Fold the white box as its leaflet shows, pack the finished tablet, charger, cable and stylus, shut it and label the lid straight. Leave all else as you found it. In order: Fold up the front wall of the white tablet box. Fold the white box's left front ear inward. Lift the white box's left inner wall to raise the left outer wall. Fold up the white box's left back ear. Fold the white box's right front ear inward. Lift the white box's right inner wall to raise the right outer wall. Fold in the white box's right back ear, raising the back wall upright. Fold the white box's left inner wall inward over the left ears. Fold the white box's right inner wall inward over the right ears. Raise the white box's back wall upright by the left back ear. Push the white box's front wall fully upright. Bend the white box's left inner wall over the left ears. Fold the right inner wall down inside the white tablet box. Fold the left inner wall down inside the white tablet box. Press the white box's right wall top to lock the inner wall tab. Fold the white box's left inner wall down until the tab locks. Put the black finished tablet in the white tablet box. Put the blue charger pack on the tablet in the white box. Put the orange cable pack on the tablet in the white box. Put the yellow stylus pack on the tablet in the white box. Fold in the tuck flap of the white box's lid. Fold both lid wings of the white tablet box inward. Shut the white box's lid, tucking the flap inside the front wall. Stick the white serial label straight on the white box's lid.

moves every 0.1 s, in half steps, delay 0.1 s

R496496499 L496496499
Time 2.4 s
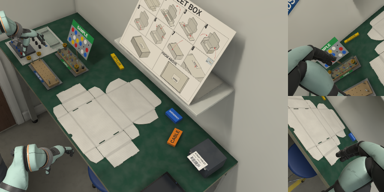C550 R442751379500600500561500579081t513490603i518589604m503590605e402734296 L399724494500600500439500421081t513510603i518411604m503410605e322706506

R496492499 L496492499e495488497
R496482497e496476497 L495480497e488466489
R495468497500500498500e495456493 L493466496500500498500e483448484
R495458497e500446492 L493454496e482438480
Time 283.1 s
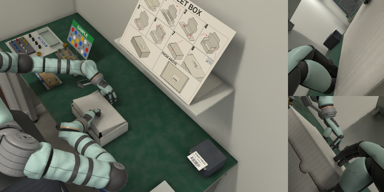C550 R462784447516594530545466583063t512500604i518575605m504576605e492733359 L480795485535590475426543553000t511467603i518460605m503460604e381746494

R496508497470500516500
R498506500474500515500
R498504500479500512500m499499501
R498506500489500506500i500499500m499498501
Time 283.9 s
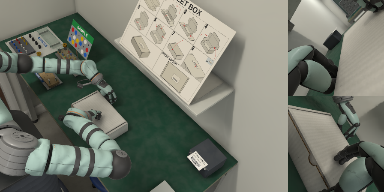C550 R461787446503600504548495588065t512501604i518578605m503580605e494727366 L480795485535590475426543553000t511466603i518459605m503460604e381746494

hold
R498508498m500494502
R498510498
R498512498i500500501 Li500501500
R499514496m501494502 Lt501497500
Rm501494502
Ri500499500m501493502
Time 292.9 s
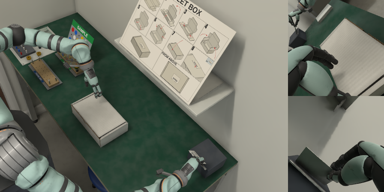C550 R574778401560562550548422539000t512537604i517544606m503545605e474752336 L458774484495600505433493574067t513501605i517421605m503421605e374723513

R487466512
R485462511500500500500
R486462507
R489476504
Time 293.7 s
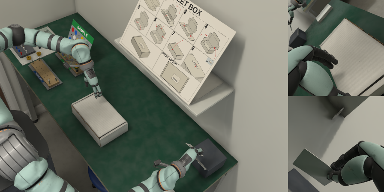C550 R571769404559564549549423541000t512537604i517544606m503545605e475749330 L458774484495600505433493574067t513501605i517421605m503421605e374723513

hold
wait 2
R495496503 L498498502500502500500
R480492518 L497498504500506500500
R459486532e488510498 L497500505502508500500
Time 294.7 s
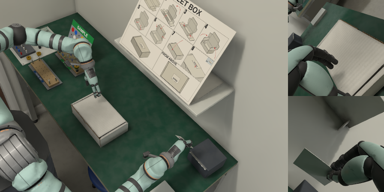C550 R558767413560563549549423540000t512537604i517544606m503545605e470752328 L457775486495600507442491581067t513501605i517421605m503421605e376722513

R399496543505496495500e443544511
R399498543505496495500e440542516
R399498545505496495500
R399498545505498495500
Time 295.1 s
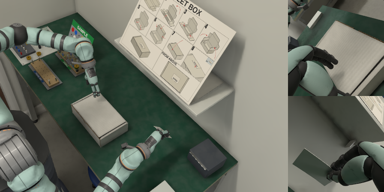C550 R536767423561559553545419538000t512537604i517544606m503545605e458761329 L457775487495600507445491583067t513501605i517421605m503421605e377721513

R401500545505498495500
R401502545505496495500e426532534
R402504547503496495500e423526539
R404506550503496495500e424520540
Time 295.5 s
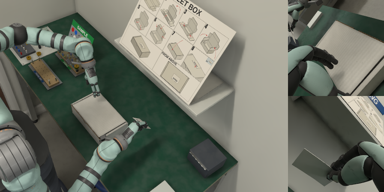C550 R514767433562555556541416536000t512537604i517544606m503545605e441770336 L457775487495600507445491583067t513501605i517421605m503421605e377721513

R404508550505498495500e445512529
R404508550505498495500e472506519
R406508550505496495500e496502511
R406510550505496495500e511500515
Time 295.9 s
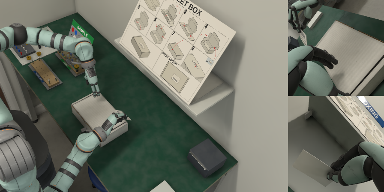C550 R493769444564551558538414534000t512537604i517544606m503545605e428773342 L457775487495600507445491583067t513501605i517421605m503421605e377721513

R406514550503496495500e518500520
R413520545503498496500i498481490m500493497e508502528
R443530529e499502522
R473534513500498500500
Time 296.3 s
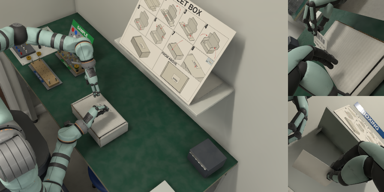C550 R472773455565547561534412532000t512537604i518543606m503545605e430773347 L457775487495600507445491583067t513501605i517421605m503421605e377721513

R491522502i497482491
hold
hold
hold
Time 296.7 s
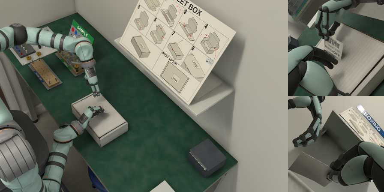C550 R469778457564546561533411532000t512537604i519543606m502546605e430773349 L457775487495600507445491583067t513501605i517421605m503421605e377721513

hold
hold
R501498496
L499496496
hold
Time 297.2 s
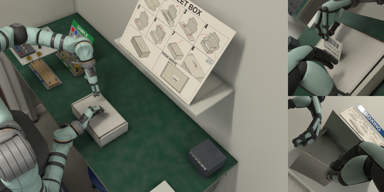C550 R469778457564547561534412532000t512537604i519543606m502546605e430773348 L457775487495600507445491583067t513501605i517421605m503421605e377721513

hold
hold
R513494488500502500500 L506496481
R523492478500504500500 L512498462500500498500
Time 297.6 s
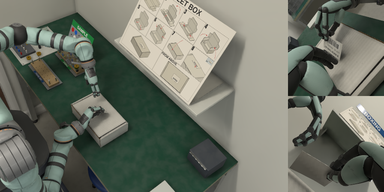C550 R470778457564547561534412532000t512537604i519543606m502546605e430773348 L457775487495600507445491583067t513501605i517421605m503421605e377721513

R518500481 L518500455
R506510491 L518502455
R499514494 L512506460
R493514493 L504512468
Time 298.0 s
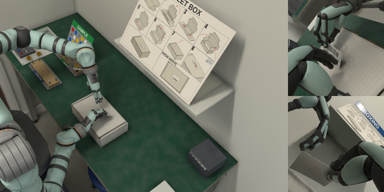C550 R473779454565547560534412532000t512537604i519543606m502546605e431773346 L461776477495600507445491583067t513501605i517421605m503421605e381723510

R491514492 L501512476
R493512493 L499508485
R493510494m502492496 L498504491
R493510494 L499502496
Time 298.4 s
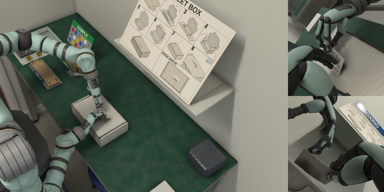C550 R472782453565547560534412532000t512537604i519543606m502546605e430773345 L461779473496600507445491583067t513501605i517421605m503421605e383725508

R495506497 L496512497
L495524495
L495526495
L496522497
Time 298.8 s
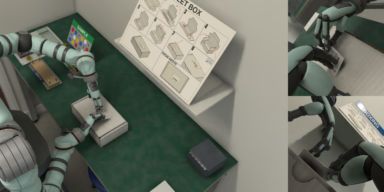C550 R471784452565547560534412532000t513537604i519543606m505546605e430773345 L461783472495600507445492583067t513501605i517421605m503421605e382727508

L496518499
L496514499
L498514500m500500501
hold
